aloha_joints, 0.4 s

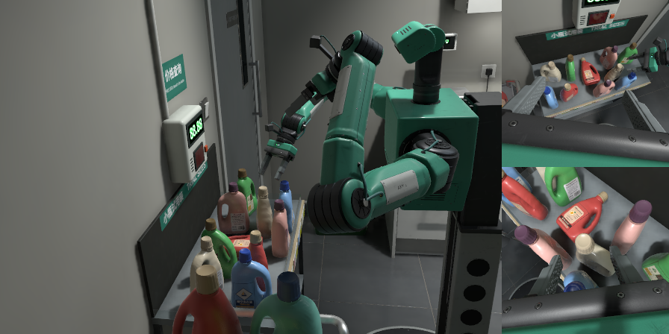R joints 103 56 -111 125 -105 38 23, 544 -131 1057, 38 54 -75, 80 -59 -1, 68. L joints 99 56 -31 132 -78 105 51, 390 230 1407, 66 -34 -67, -47 -89 -1, 110. Torso joints 689. Base. Camera 307 1362 1716, 18 -91 -38, -98 -17 -7
[1.732, 0.972, -0.532, 2.302, -1.356, 1.840, 0.890, 1.00, 1.796, 0.973, -1.941, 2.183, -1.832, 0.657, 0.406, 0.62, 0.689, 0.000, 0.000, 0.000]

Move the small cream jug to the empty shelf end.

[1.732, 0.972, -0.533, 2.301, -1.356, 1.840, 0.890, 1.00, 1.724, 0.892, -1.933, 2.126, -1.926, 0.634, 0.479, 0.53, 0.689, 0.000, 0.000, 0.000]
